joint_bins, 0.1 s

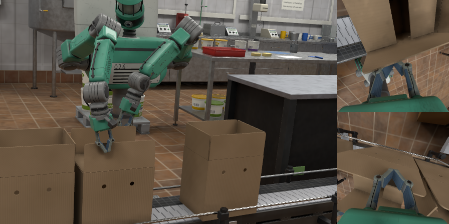R joints 120 -9 -25 79 48 -55 -34, 601 -322 362, 1 21 -98, -7 -98 -21, 0. L joints 122 -17 51 93 -44 -29 74, 376 -167 361, -2 -31 -95, -7 -95 31, 0. Torso joints 222. Camera 2077 -924 887, -84 49 -23, 48 87 7

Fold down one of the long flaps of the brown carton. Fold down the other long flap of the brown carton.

132 128 132 144 132 139 119 0 117 129 127 113 128 121 118 0 127
